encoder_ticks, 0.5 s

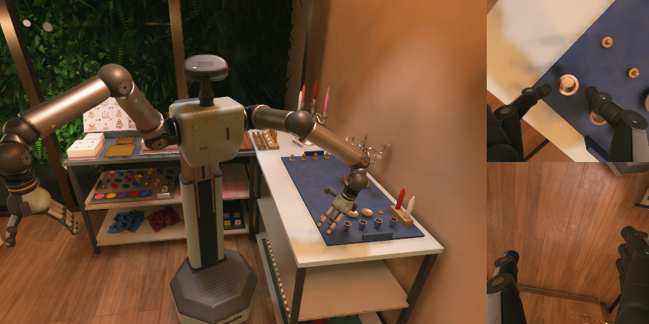R joints 149 17 121 83 40 60 68, 439 -632 360, 0 0 -100, 0 100 0, 126, tips 0 -75 145, 23 74 147, 0 74 147, -23 74 147. L joints 107 -4 130 80 65 34 129, 525 390 89, -23 -11 -97, -37 93 -2, 42, tips 0 31 145, 23 -102 129, 0 -29 146, -23 -103 129. Torso joints 778. Base. Camera 1221 -414 914, -78 40 -48, 45 89 1
3740,2240,3427,2992,2503,2736,2818,126,0,-75,145,23,74,147,0,74,147,-23,74,147,3266,2005,3526,2960,2790,2434,3515,42,0,31,145,23,-102,129,0,-29,146,-23,-103,129,778,0,0,2048

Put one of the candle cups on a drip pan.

3740,2240,3427,2992,2503,2736,2818,126,0,-75,145,23,74,147,0,74,147,-23,74,147,3240,2008,3537,2951,2775,2416,3519,42,0,31,145,23,-102,129,0,-29,146,-23,-103,129,778,0,0,2048
